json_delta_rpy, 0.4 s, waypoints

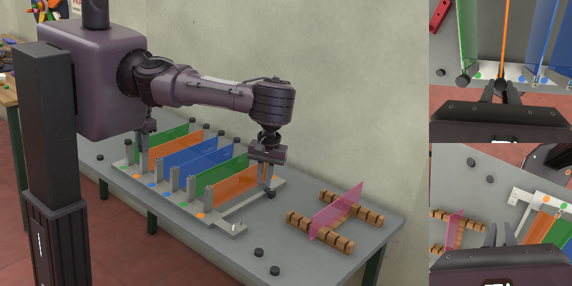R 384 -359 181, 0 0 -100, -42 91 0, 16. L 306 134 130, 0 0 -100, 0 -100 0, 26. Base. Camera -628 -1069 891, 66 61 -44, 69 -72 6

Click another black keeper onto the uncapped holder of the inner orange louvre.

{"right": {"position": {"x": 0.2, "y": -0.4, "z": -0.3}, "rotation": {"roll": -0.3, "pitch": 0.0, "yaw": 0.0}}, "left": {"position": {"x": 0.5, "y": 0.1, "z": -2.2}, "rotation": {"roll": -0.1, "pitch": 0.1, "yaw": 0.1}, "grip": 0.38}, "base": {"forward": 0.9, "left": 0.0, "turn_left": 0.0}}
